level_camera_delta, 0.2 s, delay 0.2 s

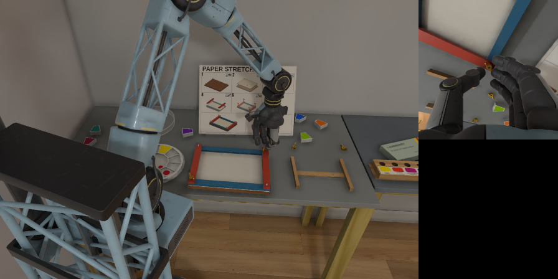R 223 780 969, 0 100 0, -29 0 96, 11, tips 0 -18 176, 30 16 178, 0 16 178, -30 16 178. Base. Camera 864, 0 62 78, 100 0 0

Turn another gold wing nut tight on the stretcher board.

R499517500501531501501t500501499i500500500m500500500r500500500 B500500500
